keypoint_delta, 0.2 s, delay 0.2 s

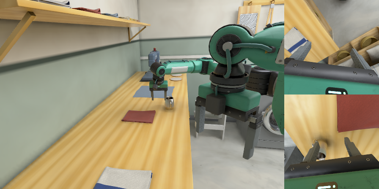R 87 402 1037, 3 97 26, -99 0 11, 69. L 169 237 335, 0 100 0, 53 0 -85, 110. Camera 522, -2 34 94, 100 5 0

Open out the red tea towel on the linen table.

R438521442493500494510499504 L501500499500500501499499500
